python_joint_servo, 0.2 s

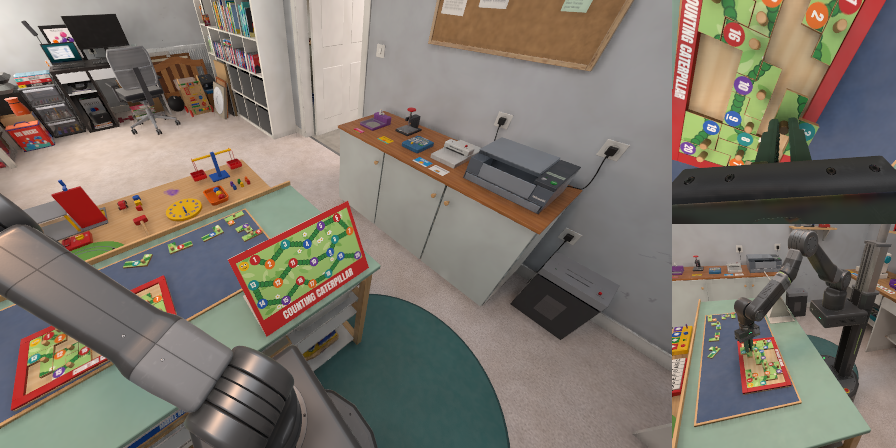R joints -30 65 58 1 57 -87, 644 272 840, -1 0 -100, 89 45 -1, 11. Torso joints 492. Base. Head -38 44. Camera -108 -42 1544, 58 -45 -68, -61 -79 0
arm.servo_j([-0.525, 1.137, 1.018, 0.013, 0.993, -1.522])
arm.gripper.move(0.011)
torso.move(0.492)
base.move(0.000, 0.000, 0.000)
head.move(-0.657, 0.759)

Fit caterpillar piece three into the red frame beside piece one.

arm.servo_j([-0.593, 1.165, 0.963, 0.013, 1.010, -1.448])
arm.gripper.move(0.000)
head.move(-0.654, 0.760)
